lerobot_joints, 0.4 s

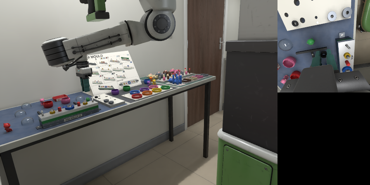R joints -70 79 90 94 -79 -91 59, 776 172 908, 0 0 -100, -99 -13 0, 19. Torso joints 407. Base. Camera -286 469 1171, 82 -50 -27, -53 -85 -7
{"j1.pos": -70.5, "j2.pos": 78.9, "j3.pos": 90.3, "j4.pos": 94.5, "j5.pos": -78.8, "j6.pos": -90.8, "j7.pos": 58.7, "grip.pos": 20, "t1.pos": 407.1, "forward.pos": 0.0, "left.pos": 0.0, "turn_left.pos": 0.0}

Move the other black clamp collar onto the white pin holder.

{"j1.pos": -58.6, "j2.pos": 76.5, "j3.pos": 91.0, "j4.pos": 90.3, "j5.pos": -76.5, "j6.pos": -89.1, "j7.pos": 50.8, "grip.pos": 0, "t1.pos": 406.9, "forward.pos": 0.0, "left.pos": -0.1, "turn_left.pos": 0.0}
